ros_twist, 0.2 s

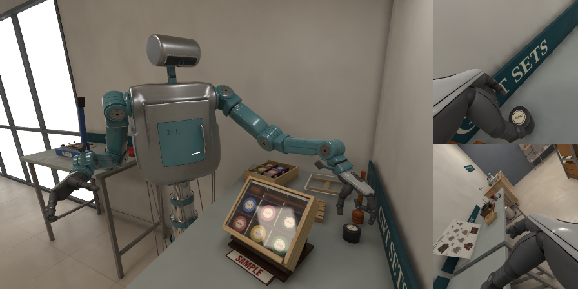R 349 -387 208, 90 41 -17, 35 -90 -27, 96, tips 15 -12 123, 21 106 124, 4 106 125. L 649 385 83, 10 -22 -97, -95 -32 -2, 45, tips 15 -5 125, 15 -88 125, 6 -43 74. Base. Camera 1029 -245 499, -88 39 -26, 42 91 -5

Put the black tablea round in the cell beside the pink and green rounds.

right_twist: {linear: {x: 0.000, y: 0.000, z: 0.000}, angular: {x: 0.00, y: 0.00, z: 0.00}}
right_gripper: {position: 0.096}
right_thumb: {thumb_x: 0.000, thumb_y: 0.000, thumb_z: 0.000}
right_index: {index_x: 0.000, index_y: 0.000, index_z: 0.000}
right_middle: {middle_x: 0.000, middle_y: 0.000, middle_z: 0.000}
left_twist: {linear: {x: -0.003, y: -0.005, z: -0.030}, angular: {x: 0.00, y: 0.00, z: 0.00}}
left_gripper: {position: 0.045}
left_thumb: {thumb_x: 0.000, thumb_y: 0.000, thumb_z: 0.000}
left_index: {index_x: 0.000, index_y: 0.000, index_z: 0.000}
left_middle: {middle_x: 0.000, middle_y: 0.000, middle_z: 0.000}
cmd_vel: {linear: {x: 0.000, y: 0.000}, angular: {z: 0.00}}
